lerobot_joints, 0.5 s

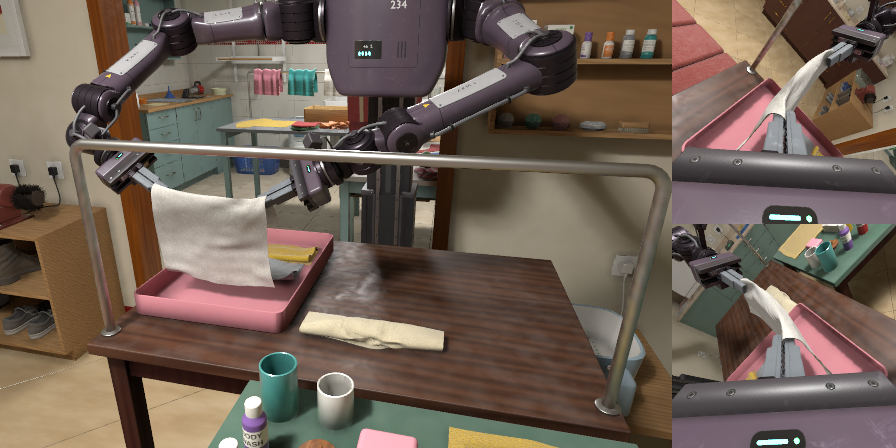R joints 78 72 -111 66 -36 71 61, 483 -395 251, 17 88 -45, 74 -41 -53, 2. L joints 71 23 -106 90 -6 3 104, 484 -170 246, 17 -87 -45, -75 -41 52, 2. Torso joints 891. Base. Camera 1268 158 510, -91 -22 -35, -23 97 0
{"right_j1.pos": 77.6, "right_j2.pos": 72.5, "right_j3.pos": -110.8, "right_j4.pos": 65.9, "right_j5.pos": -35.9, "right_j6.pos": 71.1, "right_j7.pos": 60.7, "right_grip.pos": 2, "left_j1.pos": 71.1, "left_j2.pos": 22.7, "left_j3.pos": -106.3, "left_j4.pos": 90.0, "left_j5.pos": -5.7, "left_j6.pos": 3.2, "left_j7.pos": 104.4, "left_grip.pos": 2, "t1.pos": 890.6, "forward.pos": 0.0, "left.pos": 0.0, "turn_left.pos": 0.0}

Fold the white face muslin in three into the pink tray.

{"right_j1.pos": 74.8, "right_j2.pos": 69.1, "right_j3.pos": -110.9, "right_j4.pos": 61.2, "right_j5.pos": -34.7, "right_j6.pos": 72.8, "right_j7.pos": 61.3, "right_grip.pos": 0, "left_j1.pos": 69.1, "left_j2.pos": 21.1, "left_j3.pos": -106.2, "left_j4.pos": 86.3, "left_j5.pos": -5.5, "left_j6.pos": 5.2, "left_j7.pos": 104.2, "left_grip.pos": 3, "t1.pos": 890.6, "forward.pos": -0.2, "left.pos": 0.0, "turn_left.pos": 0.0}
